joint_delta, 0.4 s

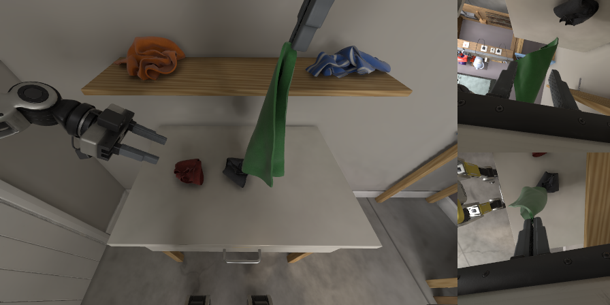R joints 131 36 -93 98 -53 95 -28, 379 -98 1281, 7 18 -98, 99 6 8, 2. L joints 85 75 -94 114 141 -55 104, 373 165 1067, -3 -84 -53, 100 -4 0, 49. Torso joints 474. Base. Head 0 49. Camera 118 0 1344, 66 0 -75, 0 -100 0

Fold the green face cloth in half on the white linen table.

R500500500500500500500501
